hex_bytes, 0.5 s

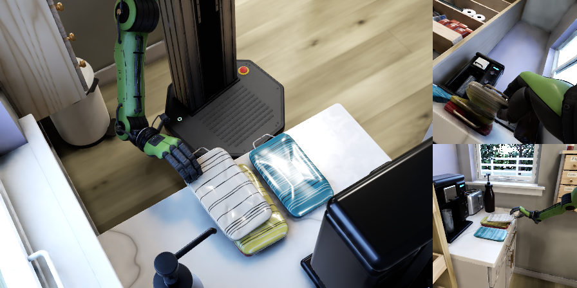R -110 1165 631, 65 42 -64, 29 -91 -30, 16, tips 16 29 125, 21 60 125, 4 59 126, -13 58 121. Camera 2149, -4 85 52, 100 5 0

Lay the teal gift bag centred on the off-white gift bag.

7F970F87485B75E83DB517FF7C77F88038548008008688017FD880801
